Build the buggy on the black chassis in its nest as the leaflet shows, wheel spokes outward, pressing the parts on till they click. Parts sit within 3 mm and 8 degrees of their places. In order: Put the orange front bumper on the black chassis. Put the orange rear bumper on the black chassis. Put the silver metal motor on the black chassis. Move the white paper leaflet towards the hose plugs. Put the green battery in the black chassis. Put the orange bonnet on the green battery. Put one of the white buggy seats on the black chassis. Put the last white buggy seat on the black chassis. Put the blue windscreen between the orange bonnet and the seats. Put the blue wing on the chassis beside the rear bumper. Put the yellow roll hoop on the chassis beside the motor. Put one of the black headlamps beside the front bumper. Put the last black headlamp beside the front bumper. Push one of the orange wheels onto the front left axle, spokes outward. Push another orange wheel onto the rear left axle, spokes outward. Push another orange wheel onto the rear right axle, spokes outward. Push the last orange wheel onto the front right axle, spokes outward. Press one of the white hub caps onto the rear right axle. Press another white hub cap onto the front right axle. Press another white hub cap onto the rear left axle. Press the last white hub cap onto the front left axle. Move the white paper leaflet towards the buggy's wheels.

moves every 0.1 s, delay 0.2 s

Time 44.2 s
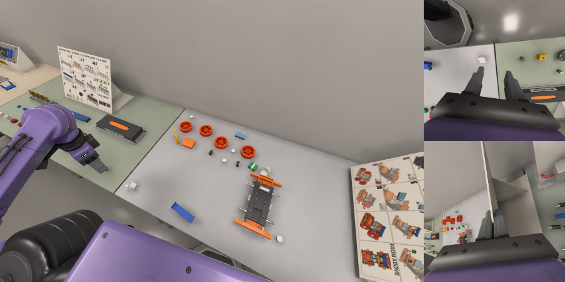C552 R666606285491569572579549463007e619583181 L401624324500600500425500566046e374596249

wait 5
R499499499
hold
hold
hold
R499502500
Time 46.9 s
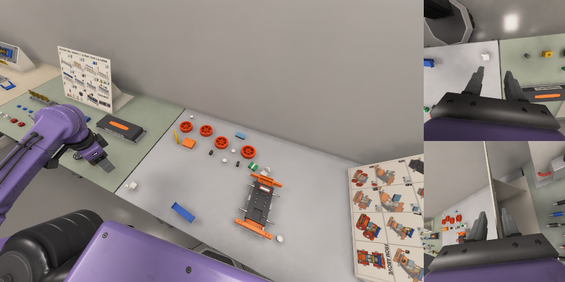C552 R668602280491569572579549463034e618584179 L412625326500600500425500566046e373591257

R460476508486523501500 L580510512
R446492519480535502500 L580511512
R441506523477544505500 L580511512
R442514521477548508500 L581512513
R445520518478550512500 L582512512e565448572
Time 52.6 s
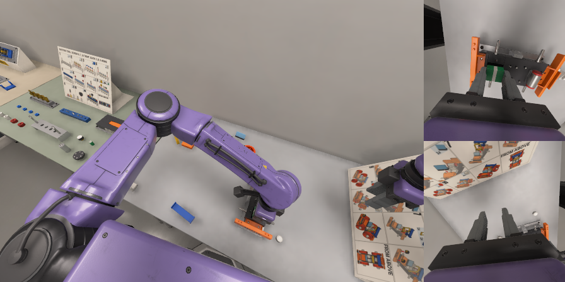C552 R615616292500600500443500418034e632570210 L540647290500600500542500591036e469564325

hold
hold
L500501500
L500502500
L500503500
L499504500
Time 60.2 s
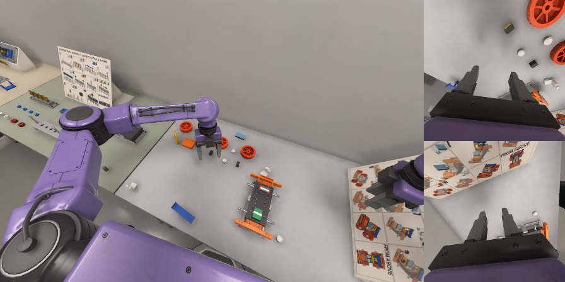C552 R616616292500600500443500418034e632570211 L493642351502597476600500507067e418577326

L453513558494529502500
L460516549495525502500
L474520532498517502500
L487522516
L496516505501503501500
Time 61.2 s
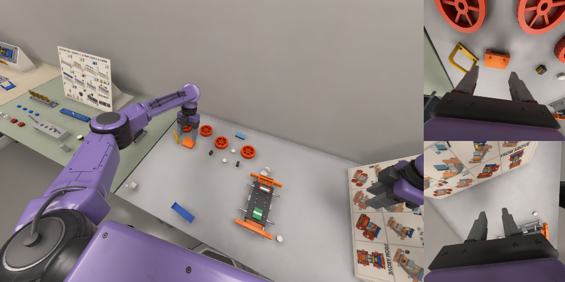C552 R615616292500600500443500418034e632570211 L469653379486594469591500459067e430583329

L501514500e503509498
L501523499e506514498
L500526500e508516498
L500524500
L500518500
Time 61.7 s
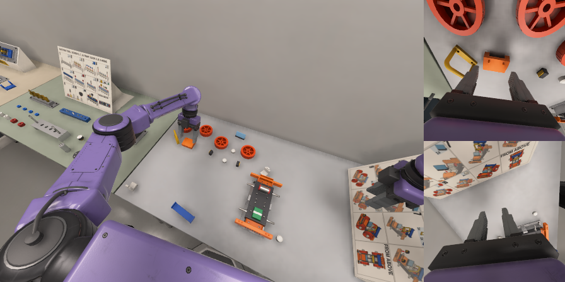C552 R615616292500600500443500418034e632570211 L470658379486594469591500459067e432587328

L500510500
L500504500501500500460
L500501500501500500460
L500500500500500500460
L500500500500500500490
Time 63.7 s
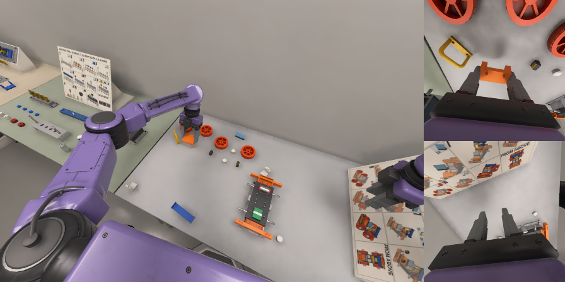C552 R616616292500600500443500418034e632570211 L478647369486594470591500458057e426581328

L549488438e507493502
L549490437e515493504
L549490437e519495504
L549492437e527495505
L549492438e530497504
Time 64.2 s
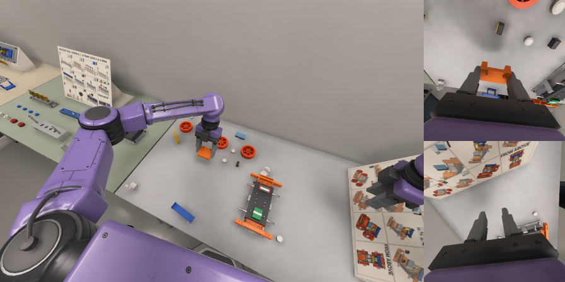C552 R615616292500600500443500418034e632570211 L497642344486594469591500458057e429577329

L549494437e535498503
L549494437e540499501
Re500501500 L549496437e545499499
L549497438e548499497
Re500504500 L547500439e550502493
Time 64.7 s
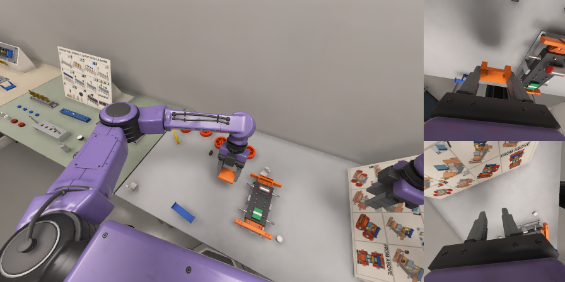C552 R615617292500600500443500418034e632570211 L521640313485594469591501458057e446577330

L543503445e548505490
L536507454
L523514470
L511518485
L504515496
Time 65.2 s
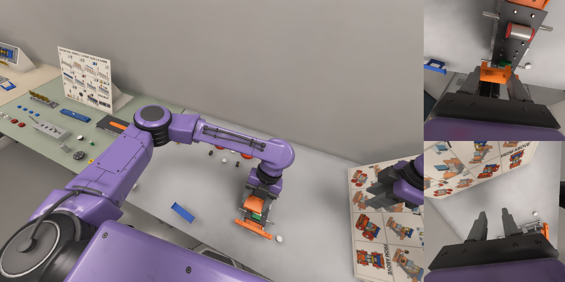C552 R615617292500600500443500418034e632571211 L537641292485594469591501458057e465578327

L501508500
hold
hold
hold
L500501500
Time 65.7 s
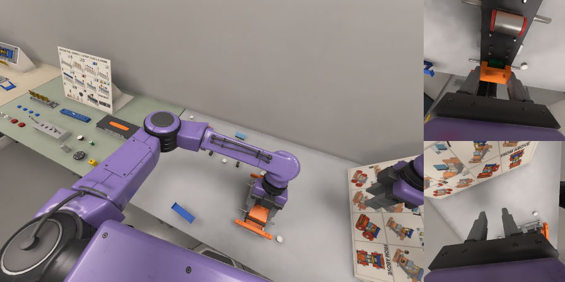C552 R615617292500600500443500418034e632570210 L539645290486594469591500459057e467580326

L500503501
L500504501
L500506500
L499508499
L499512499
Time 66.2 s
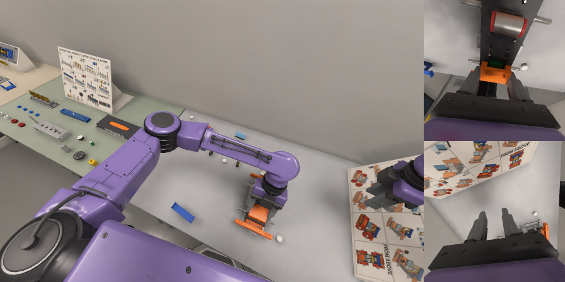C552 R615617292500600500443500418034e632570211 L540646290486594469591500459057e467581326

L499512499
L499510499
L499512499e499510499
L499513499
L499513498
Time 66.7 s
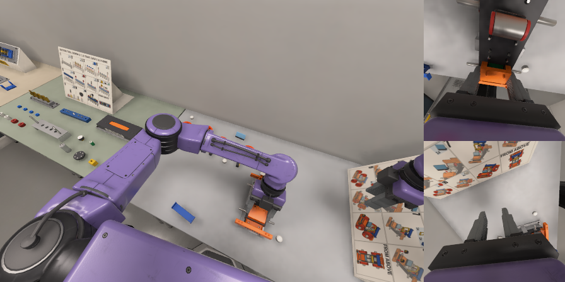C552 R616617293501600500443500418034e632571211 L540649290486594469591500459057e468583326

hold
L499509499
L500505500
L500502500
L500501500
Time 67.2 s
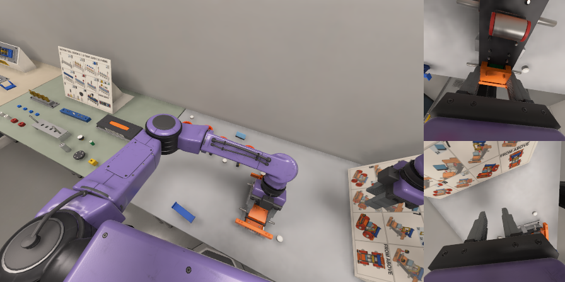C552 R616616293500600500443500418034e632570211 L540649290486594469591500459057e467582326

L500500500
hold
hold
L500500500500500500510
L500500500500500500508
hold
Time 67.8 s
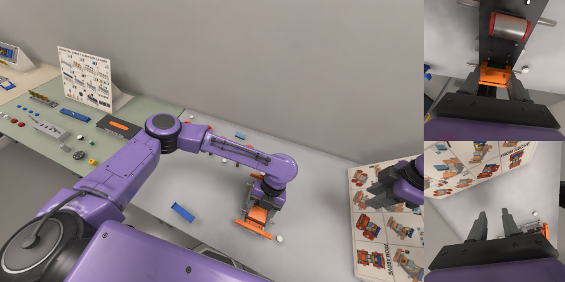C552 R615616292500600500443500418034e632570211 L539649290486594469591500459060e467582326

hold
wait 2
L500489500
L497477501500499500500
L485466503500494500500e479479509
L469465506500489500500e462480512
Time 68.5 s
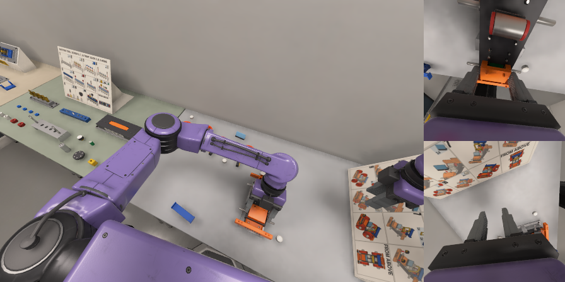C552 R615616292500600500443500418034e632570211 L539645290486594469591500459065e466580326

L449474511500482500500e437482514
L434485515500477500479e418486510
L425495516499474500500e407493501
L423498516499474501500e404497490
L424501516499474501500e403497478
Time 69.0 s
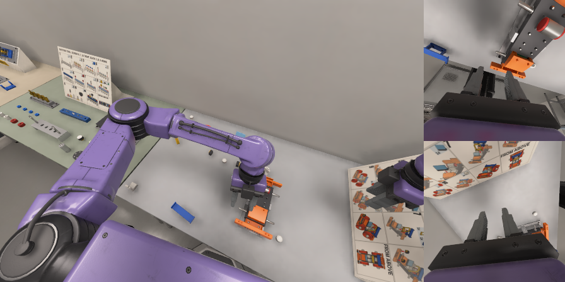C552 R615616292500600500443500418034e632570211 L517635295496594467599499485044e438572331

L424503516499474501500e404499464
L424503516499473501500e408499451
L423503517499473501500e411502436
L423504517500473502500
L423505517500473502500
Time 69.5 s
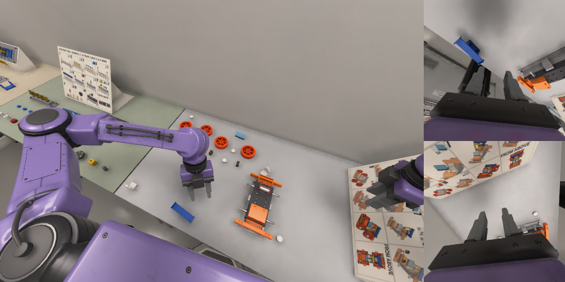C552 R615616292500600500443500418034e632570211 L484635302510594467596499526044e395572313

L424506517500474502500
L424507517499474501500
L424508517499474501500
L423509517500473501500e484500422
L423510518500474501500
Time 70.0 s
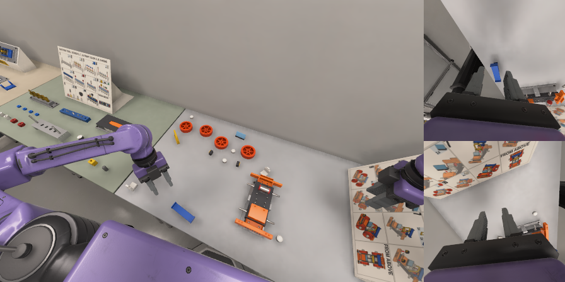C552 R615616292500600500443500418034e632570211 L450638310523594473578499563044e372574275

L424512518500474501500
L432514516499477501500
L443516513499480501500
L462520508500487501500
L480521504
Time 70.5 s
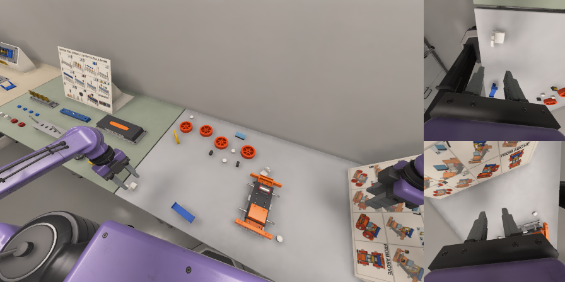C552 R616616292500600500443500418034e632570211 L417644318532593483547500588044e370574252

L494516501
hold
L500502500500500501500
hold
hold
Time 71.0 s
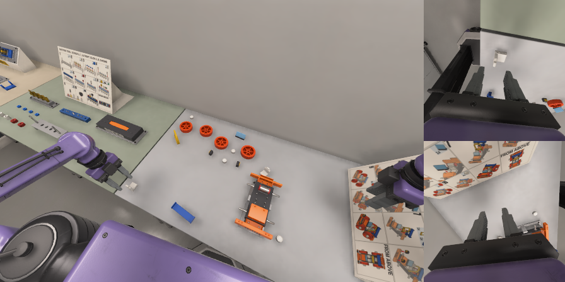C552 R615616292500600500443500418034e632570211 L414649319531594485544500590044e370575251

L500507500500500500478
L500514500
L500523499500499500500
L500527500
L500526499
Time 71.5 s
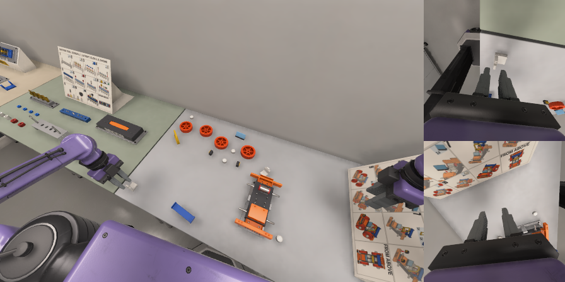C552 R615616292500600500443500418034e632570211 L414653319531594485544500590022e370575252

L500519500
L499511500
L500504500501500500478
hold
hold
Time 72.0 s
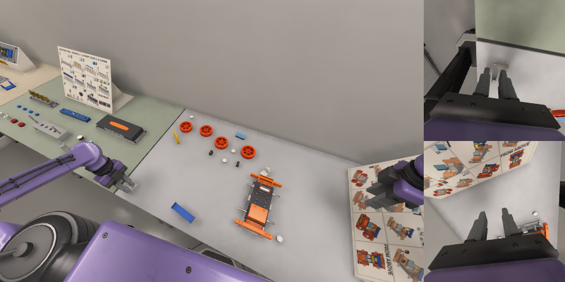C552 R615616292500600500443500418034e632570211 L414661319531594485543500590020e370576255

hold
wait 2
L501488500
L505477499500503500500
L524469496500516500500
L545470492499532500500
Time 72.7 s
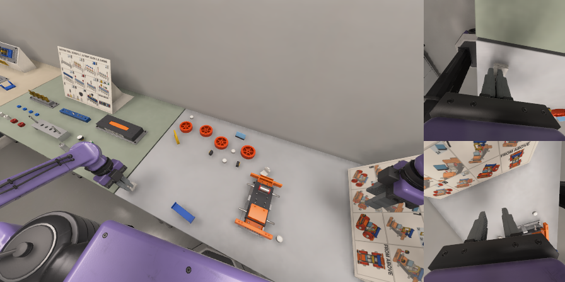C552 R616616292500600500443500418034e632570211 L415656318531594485545499589007e370575253

L563474489499545500500
L570478489499550500500
L573480488500552500500
L573481488500552500500
L573482488500552500500
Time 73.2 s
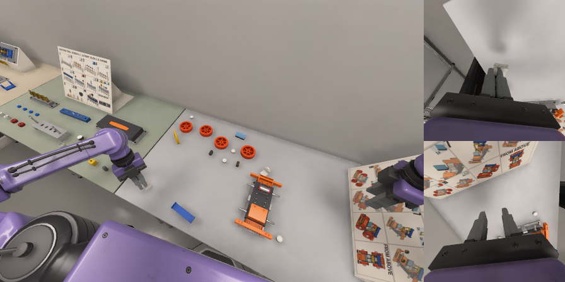C552 R615616292500600500443500418034e632570211 L440646314516594470589500546007e372574275

L573483489499552499500
L574484491499553499500e570491587
L574485492499553499500e584492577
L574486492500553499500e591494563
L575486492500552499500e598493549
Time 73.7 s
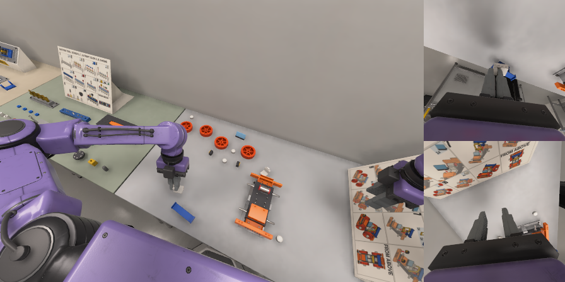C552 R615616292501600500443500418034e632570211 L473638310487594467594501465007e398570316

L575487493500552499500e599494534
L577487494500553499500e601496520
L577490494500553499500e596499507
L578491494500553499500e591505496
L578492495500553499500
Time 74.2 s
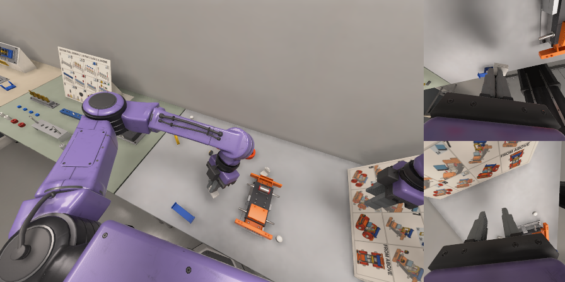C552 R615616292501600500443500418034e632570211 L506633306467593487538500407007e443568331

L576496495500551499500
L566504496500544499500
L551514497500534499500
L530522500500520498500e523530487
L512524502500509498500e507528494
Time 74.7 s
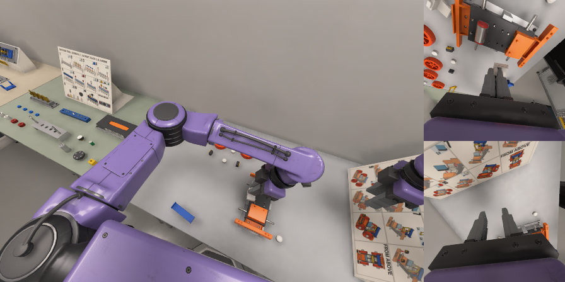C552 R615616293500600500443500418034e631570211 L537633304466593512466499406007e476573322

L502518503
hold
hold
hold
hold
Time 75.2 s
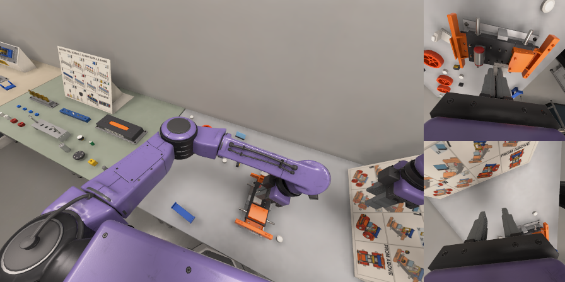C552 R616616292500600500443500418034e632570211 L541639304469594514458500409007e479581320

L499508501
L499516502
L499517501
L500511500
L500508499
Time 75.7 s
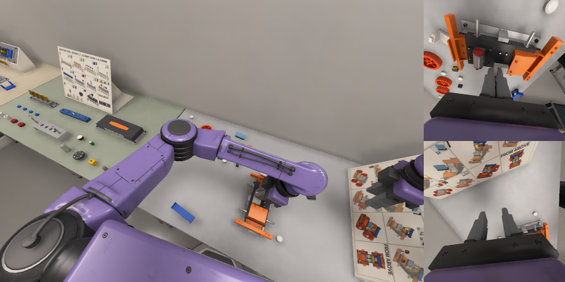C552 R615616292500600500443500418034e632570211 L541643304469594514459500409007e478584320

L499508500
L499510500500500500500
L499509501
L499511501
L498512501
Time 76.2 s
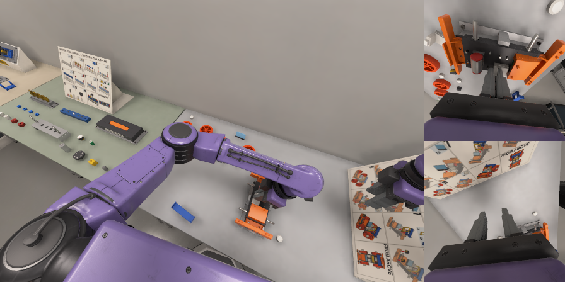C552 R616616293500600500443500418034e632570211 L541646305468594514459500409007e478585320

hold
L498512500500500500500
L499508500e499509499
L500504500
L500502500
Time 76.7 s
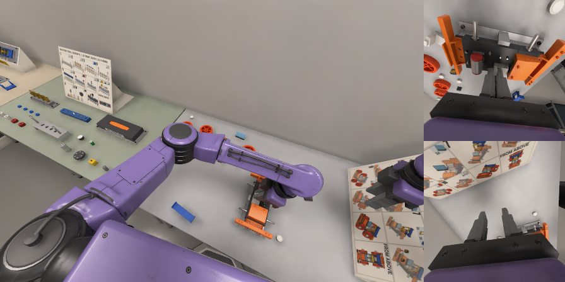C552 R616616293500600500443500418034e632570211 L541646305468594514458499409007e479585320

L500500500
hold
hold
hold
L500500500500500500510
L500500500500500500508
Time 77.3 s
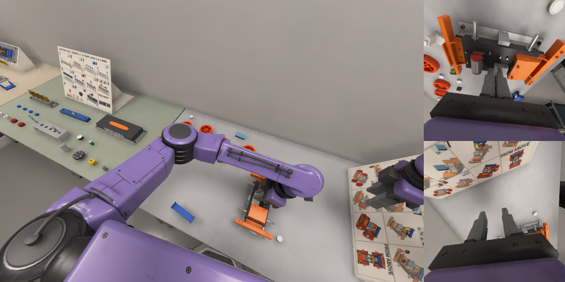C552 R615616292500600500443500418034e632570211 L541645304468594514458499409007e478586320

hold
hold
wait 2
L500487500
L501474500500498500500
L503463505500487498500
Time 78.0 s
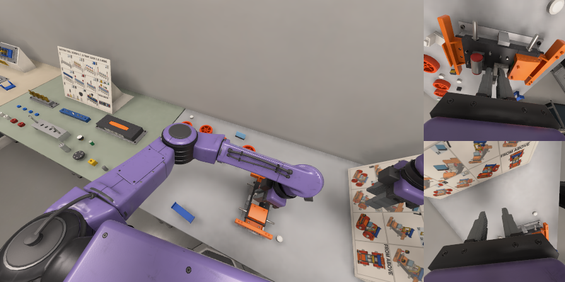C552 R615616292500600500443500418034e632570211 L541645304468594514458499409015e478585320

L506463509499474497500e498471504
L510473516499459495500e498478503
L514486520499449493529e497488503
L516497523501443493500e495492503
L516501525502442492500e492494505
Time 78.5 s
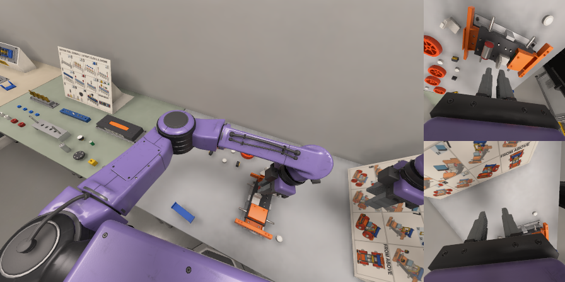C552 R615617292500600500443500418034e632570211 L544632308470595502492500400015e478574322

L516503525504442493500e493495504
L516505526505442493500e491496505
L517506526506442494500e494497504
L517507528507442495500e497494502
L517509528508442497500e499495500
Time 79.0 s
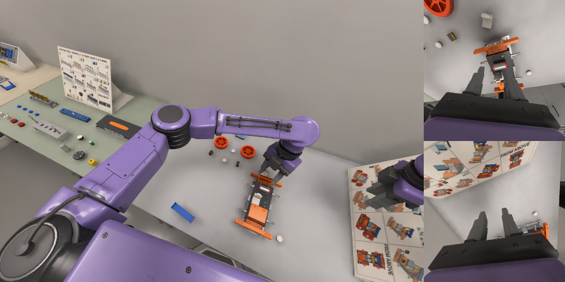C552 R615616292500600500443500418034e632570211 L551632319487598486574500433044e474571323

L516510529509442498500e504493498
L515512529509442500500e509495495
L514515528508444501500
L512522524507451502500
L509528520506460502500
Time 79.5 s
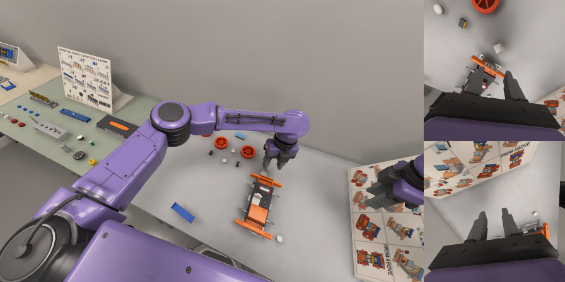C552 R615616292500600500443500418034e632570211 L558637332500600493598501518044e477569322

L505531512504476501500
L502528505502489500500
L500520500501498500500
hold
hold
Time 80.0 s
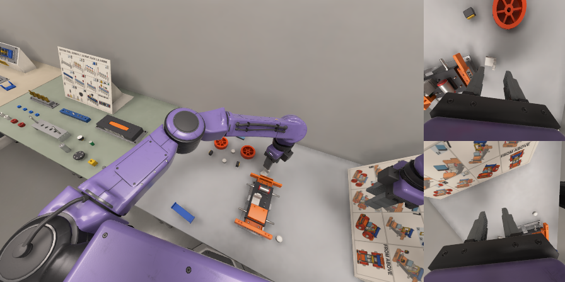C552 R615617292500600500443500418034e632570211 L562650339500600499580500560044e483573318

hold
L499507500500500500478
L499514501e500511499
L499524500e501516497
L499527500e503517496
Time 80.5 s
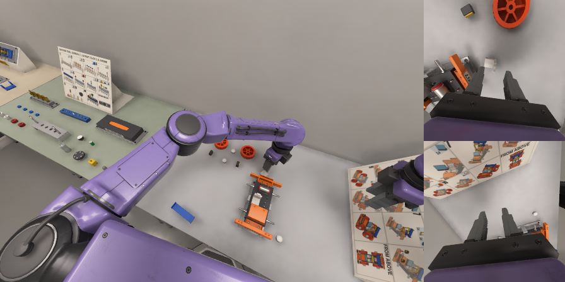C552 R615616292500600500443500418034e632570211 L561652339500600500580500560022e483575318

L499525500e503515496
L500519500
L500511500
L500505500501501500478
L500501500
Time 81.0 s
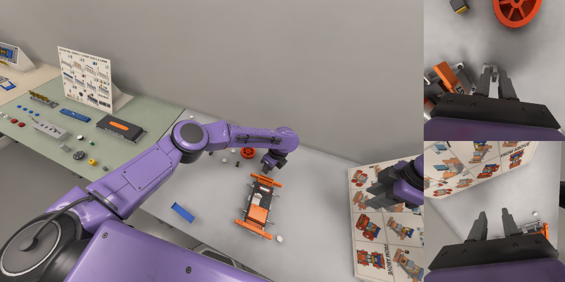C552 R615616292500600500443500418034e632570211 L561661339500600500580501560022e485581316

hold
hold
hold
hold
L500489500
L500475500
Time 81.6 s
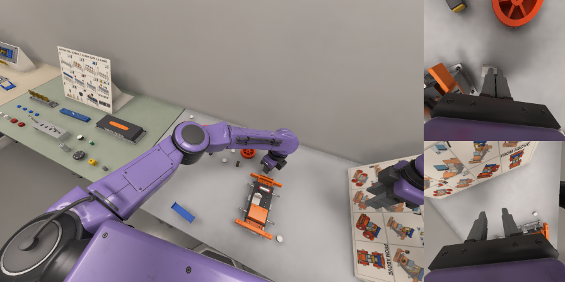C552 R615616292500600500443500418034e632570211 L561662339500600500581500559007e485581316

L499455499500499499500
L498441495499498500500e487466509
L494433484499493500500e483458510
L490433471499489501500e480456508
L485443455500483501500
